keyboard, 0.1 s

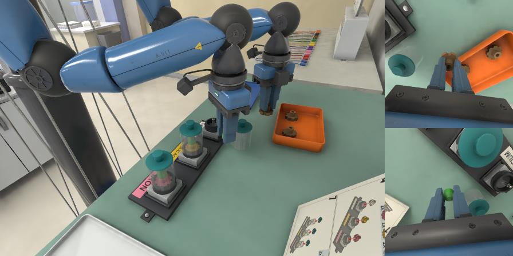R 60 291 382, 0 100 1, -33 -1 95, 20. L 203 308 534, -1 100 0, 96 1 29, 17. Base. Camera 403, -4 58 82, 100 7 0

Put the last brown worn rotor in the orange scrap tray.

R> x20 L> d22 f4 w2 x17
